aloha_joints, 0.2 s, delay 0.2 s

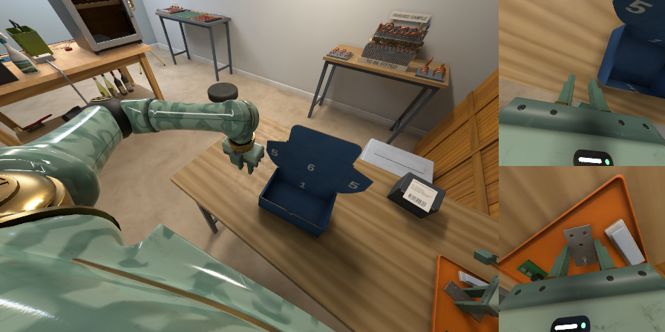R joints 54 73 -78 88 98 -73 -22, 397 -485 16, 0 0 -100, 86 -50 0, 44. L joints 74 50 -78 121 104 -109 102, 418 202 162, 12 -1 -99, -4 -100 0, 26. Torso joints 361. Base. Camera 125 35 592, 55 29 -78, 46 -89 0
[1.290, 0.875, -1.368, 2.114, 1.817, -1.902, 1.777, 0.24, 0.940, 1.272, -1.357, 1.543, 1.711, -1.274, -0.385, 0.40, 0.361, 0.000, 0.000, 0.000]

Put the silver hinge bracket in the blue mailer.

[1.289, 0.876, -1.368, 2.115, 1.817, -1.902, 1.776, 0.24, 0.992, 1.329, -1.330, 1.645, 1.759, -1.378, -0.313, 0.35, 0.361, 0.000, 0.000, 0.000]
